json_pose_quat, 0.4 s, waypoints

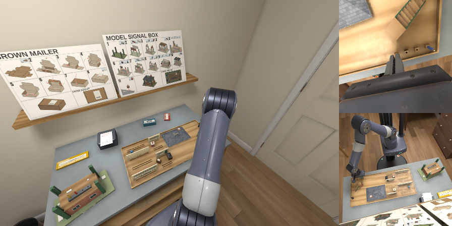R 380 -375 52, -1 0 -100, -3 -100 0, 4. Base. Camera 16 109 755, 68 -39 -62, -50 -87 0
{"arm": {"position": [0.380, -0.375, 0.052], "rotation": [0.001, 1.000, -0.016, -0.003], "gripper": 0.004}, "base": [0.000, 0.000, 0.000]}

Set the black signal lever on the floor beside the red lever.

{"arm": {"position": [0.390, -0.236, 0.085], "rotation": [-0.001, 0.993, 0.121, 0.000], "gripper": 0.000}}
